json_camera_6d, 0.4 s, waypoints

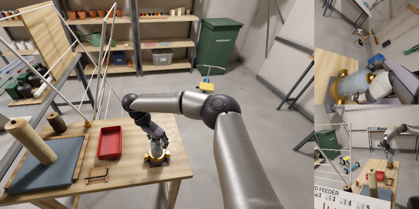R -1 153 596, 1 76 65, 85 34 -40, 60, tips 13 3 105, 20 75 105, 6 75 106, -9 34 56. Base. Camera 652, 0 -75 -66
{"arm": {"position": [-0.001, 0.153, 0.596], "rotation": [0.524, -0.559, 0.642, 0.852, 0.340, -0.399], "gripper": 0.060, "thumb": [0.013, 0.003, 0.105], "index": [0.020, 0.075, 0.105], "middle": [0.006, 0.075, 0.106], "ring": [-0.009, 0.034, 0.056]}, "base": [0.000, 0.000, 0.000]}

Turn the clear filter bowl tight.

{"arm": {"position": [-0.001, 0.154, 0.596], "rotation": [0.525, -0.559, 0.642, 0.851, 0.341, -0.400], "gripper": 0.037, "thumb": [0.012, 0.008, 0.105], "index": [0.020, 0.068, 0.105], "middle": [0.006, 0.068, 0.106], "ring": [-0.009, 0.034, 0.056]}, "base": [0.000, 0.000, 0.001]}
